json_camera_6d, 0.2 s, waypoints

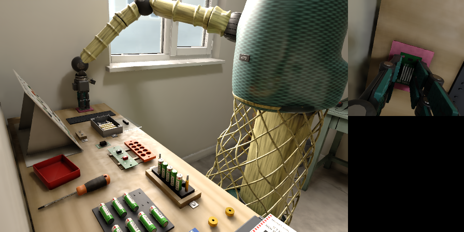R -524 -66 1274, -7 92 38, 61 34 -71, 25. Base. Camera 484, 6 -92 -38
{"arm": {"position": [-0.524, -0.066, 1.274], "rotation": [0.787, -0.186, 0.589, 0.614, 0.336, -0.714], "gripper": 0.025}, "base": [0.000, 0.000, 0.000]}

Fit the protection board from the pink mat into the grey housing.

{"arm": {"position": [-0.524, -0.066, 1.274], "rotation": [0.787, -0.186, 0.589, 0.614, 0.337, -0.714], "gripper": 0.002}, "base": [0.000, 0.000, 0.000]}
